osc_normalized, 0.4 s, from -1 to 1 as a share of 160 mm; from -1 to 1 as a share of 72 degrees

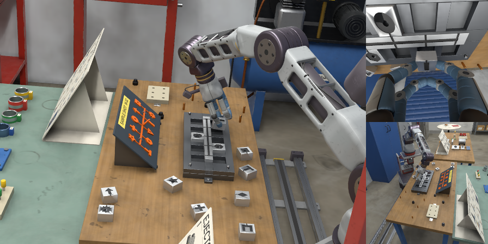R 962 -131 86, -25 -39 -88, 79 -62 5, 34, tips 19 -25 147, 18 25 147, -18 6 141, -18 -6 141. Base. Camera -302 1106 967, 68 -57 -46, -61 -79 8

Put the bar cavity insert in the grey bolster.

[0.010, -0.004, -0.042, 0.004, -0.005, 0.000, 0.70, 0.000, 0.000, 0.000, 0.000, 0.000, 0.000, 0.000, 0.000, 0.000, 0.000, 0.000, 0.000, 0.000, 0.000, 0.000]
